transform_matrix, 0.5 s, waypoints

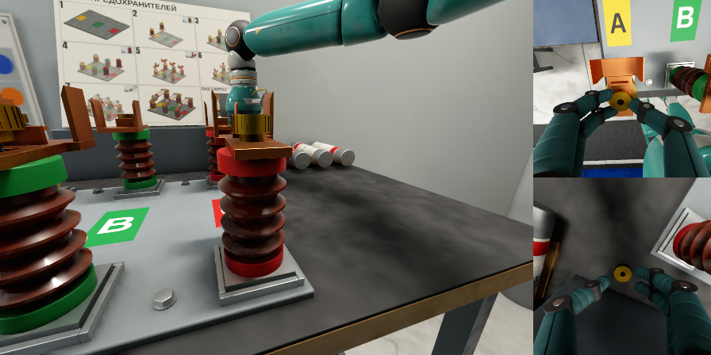R 644 -228 50, 1 -1 -100, -34 94 -1, 32, tips 0 -25 145, 12 24 146, -12 25 146. L 374 179 145, 0 1 -100, -29 -96 -1, 15, tips 0 17 145, 12 -18 147, -12 -12 145. Base. Camera 179 -43 142, 85 -44 -29, -46 -89 0
right matrix: -0.940 -0.340 0.005 0.644 -0.340 0.940 -0.009 -0.228 -0.002 -0.010 -1.000 0.050; gripper: 0.032; thumb: 0.000 -0.025 0.145; index: 0.012 0.024 0.146; middle: -0.012 0.025 0.146
left matrix: 0.957 -0.290 -0.003 0.374 -0.290 -0.957 0.011 0.179 -0.006 -0.009 -1.000 0.145; gripper: 0.015; thumb: 0.000 0.017 0.145; index: 0.012 -0.018 0.147; middle: -0.012 -0.012 0.145
base: 0.000 0.000 0.000

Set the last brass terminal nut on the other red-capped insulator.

right matrix: -0.940 -0.340 0.005 0.644 -0.340 0.940 -0.008 -0.228 -0.002 -0.010 -1.000 0.050; middle: -0.012 0.024 0.146
left matrix: 0.955 -0.298 -0.003 0.375 -0.297 -0.955 0.009 0.179 -0.006 -0.008 -1.000 0.146; gripper: 0.022; thumb: 0.000 0.021 0.145; index: 0.012 -0.022 0.147; middle: -0.012 -0.016 0.146
